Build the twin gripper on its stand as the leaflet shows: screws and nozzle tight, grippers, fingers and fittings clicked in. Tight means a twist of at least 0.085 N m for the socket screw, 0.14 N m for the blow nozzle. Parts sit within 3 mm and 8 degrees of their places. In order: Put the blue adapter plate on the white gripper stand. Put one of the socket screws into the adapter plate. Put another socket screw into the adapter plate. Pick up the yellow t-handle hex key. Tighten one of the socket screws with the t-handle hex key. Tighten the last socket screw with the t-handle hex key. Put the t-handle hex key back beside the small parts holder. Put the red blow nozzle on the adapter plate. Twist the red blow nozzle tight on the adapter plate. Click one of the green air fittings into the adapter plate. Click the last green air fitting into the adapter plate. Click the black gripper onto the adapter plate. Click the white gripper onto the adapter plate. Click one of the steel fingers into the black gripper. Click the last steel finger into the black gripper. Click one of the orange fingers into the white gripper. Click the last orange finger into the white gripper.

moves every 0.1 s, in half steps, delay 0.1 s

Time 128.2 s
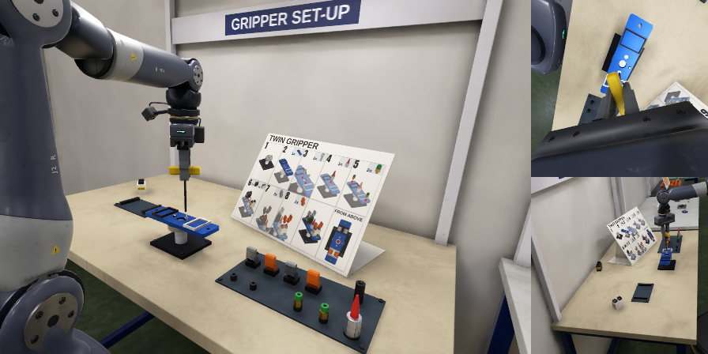C515 R457548418500600500481500598015e428477339

hold
hold
hold
R499512498502500499500
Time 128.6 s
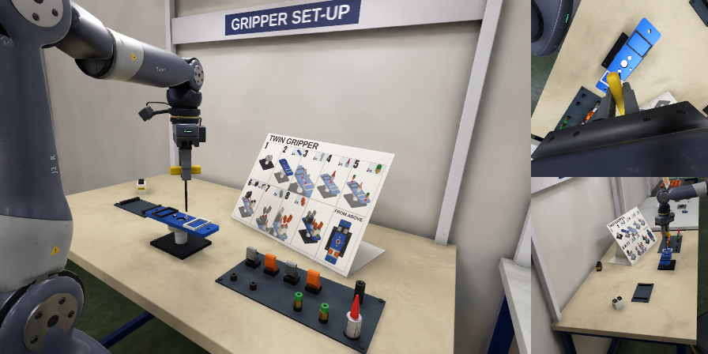C515 R457548418500600500466500594015e428477339

R499522498
R499522498
R502516499
R502508499
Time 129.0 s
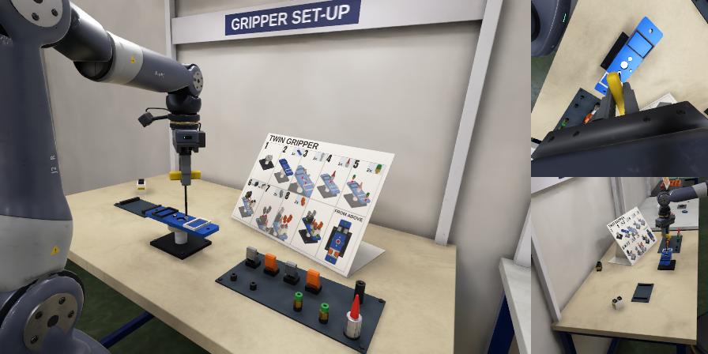C515 R457551418500600500466500594015e428477339

hold
hold
R500498500500508500500
R500492500500518500500
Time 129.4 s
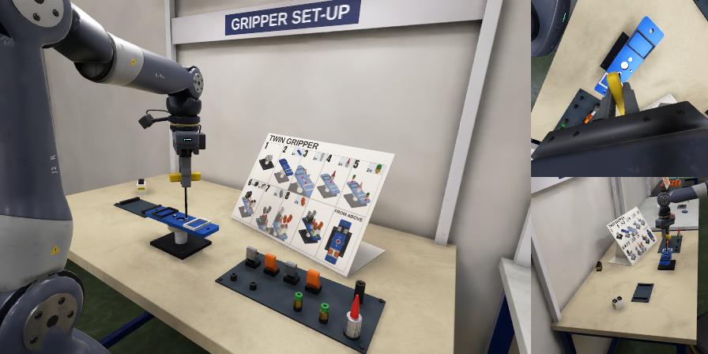C515 R457552418500600500467500594015e428477339

R499492498500538500500
R501496498500554500500
R502506499500542500500
R502510499500518500500
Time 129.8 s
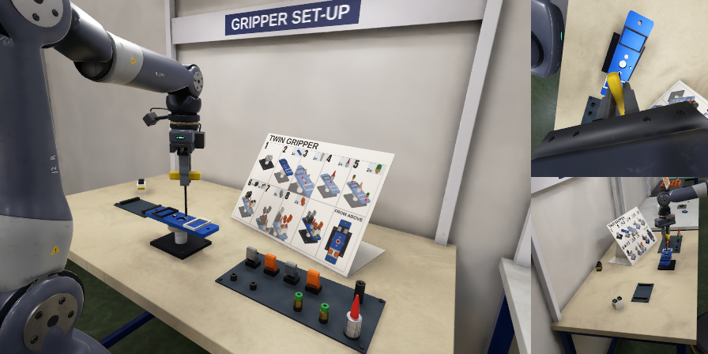C515 R457551418500600500496500600015e428477339

R499508498
hold
hold
R500498500501508502500
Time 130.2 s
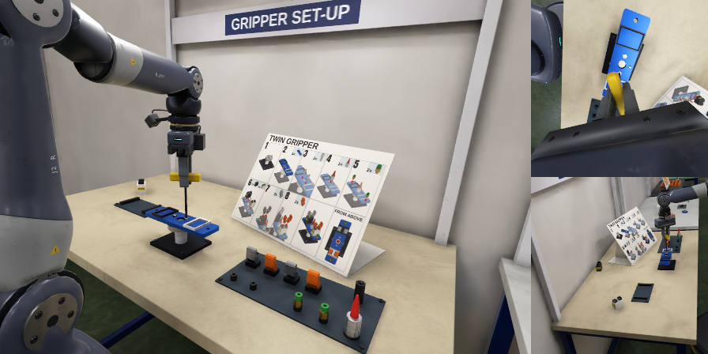C515 R457552418500600500500500600015e428477339

R500492500501518502500
R499492498500538500500
R501496498500554500500
R501504498500540500500
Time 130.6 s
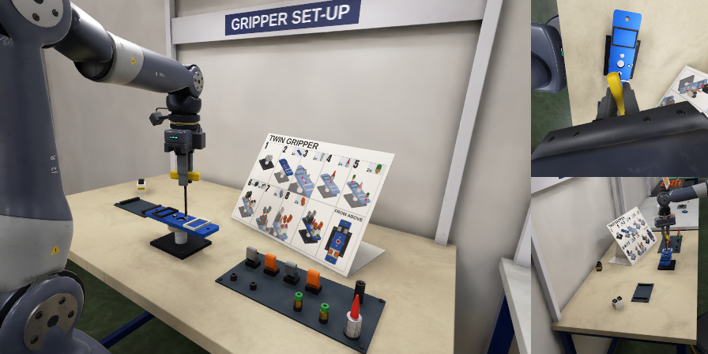C515 R457551418500600500521500598015e428477339

R502510499500518500500
R500508500
hold
hold
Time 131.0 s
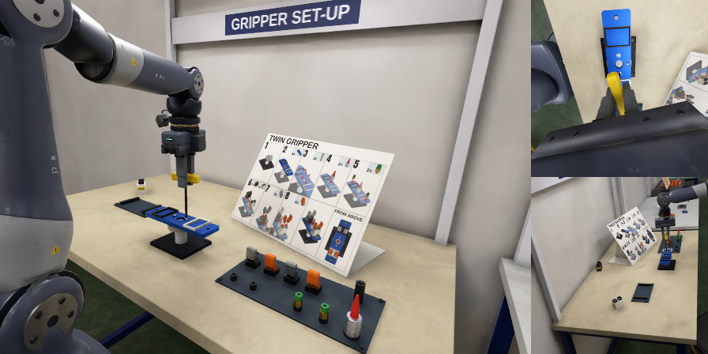C515 R457552418500600500535500594015e428477339

hold
R499500498500544500500
R499500498500590500500
R499500498501608502500
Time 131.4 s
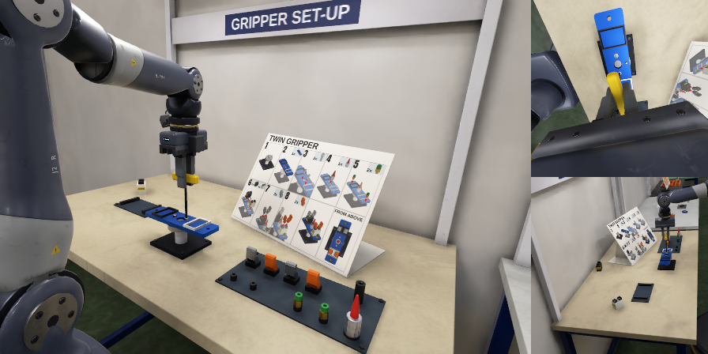C515 R457552418501600500555500583015e428477339

R500500500501608502500
R500500500501610502500
R500500500500610500500
R500500500501610502500
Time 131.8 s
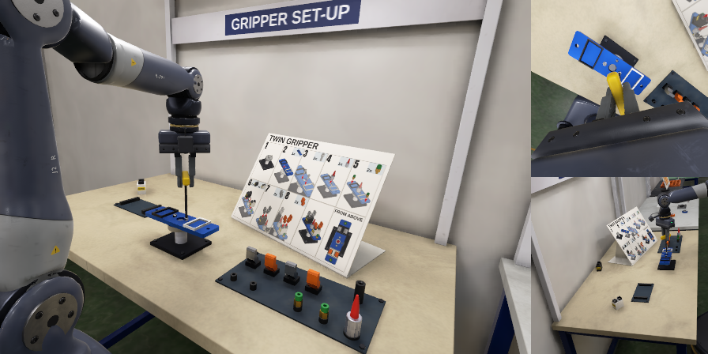C515 R457552418500600500598500517015e428477339

R500500500501610502500
R500500500501610502500
R499500498500608500500
R499500498500608500500
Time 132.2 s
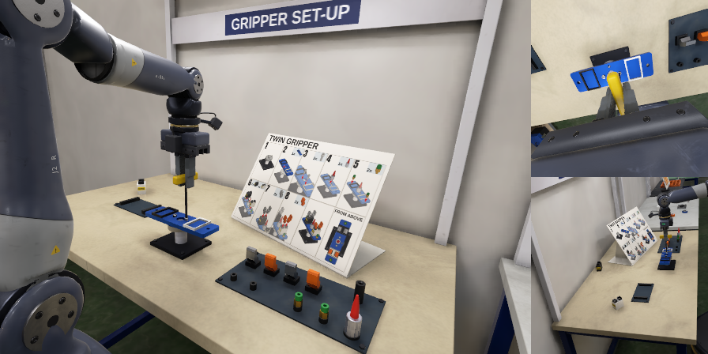C515 R457552418500600500580500440015e428477339

R500500500501610502500
R500500500501608502500
R500500500500608500500
R500500500500610500500
